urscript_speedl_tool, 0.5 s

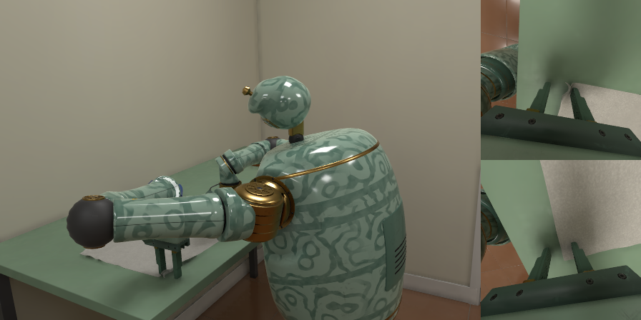R -49 534 1257, 0 100 1, -85 -1 53, 40. L -206 534 996, 1 100 -1, -86 1 52, 40. Base. Camera 548, -1 24 97, 100 5 0

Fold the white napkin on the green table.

speedl(in_tool([-0.005, 0.020, -0.073, 0.00, 0.00, 0.00]), a=5) # right
rq_move(161) # right
speedl(in_tool([0.004, 0.017, -0.074, 0.00, 0.00, 0.00]), a=5) # left
rq_move(163) # left
set_base([0.000, 0.000, 0.000])
